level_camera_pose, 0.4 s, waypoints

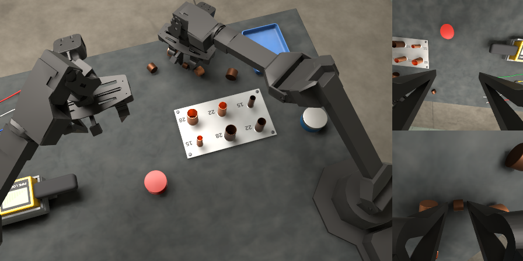R -25 844 520, 0 100 1, -86 0 52, 29. L -179 621 255, 3 100 2, -95 4 -31, 66. Camera 859, 0 93 36, 100 0 0
R494711380500600501414500552029 L455655314503600502405504469066

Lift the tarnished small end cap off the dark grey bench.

R494712380500600501414500552019
